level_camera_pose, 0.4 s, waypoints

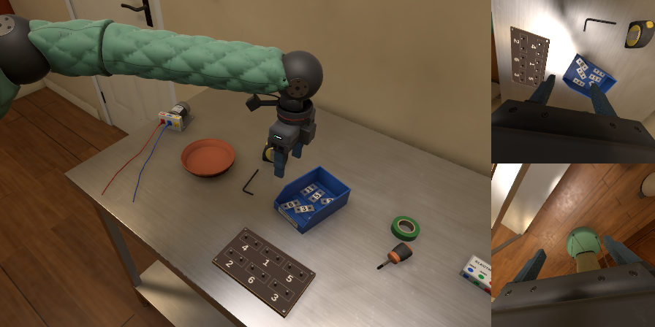R -112 457 42, 0 100 0, 29 0 -96, 110. L 89 520 557, -1 100 0, 57 1 82, 66. Camera 706, -1 69 73, 100 1 0
R472614261500600500529500404110 L522630389499600500557501582066

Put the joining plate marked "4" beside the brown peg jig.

L545651386500600500579500561061
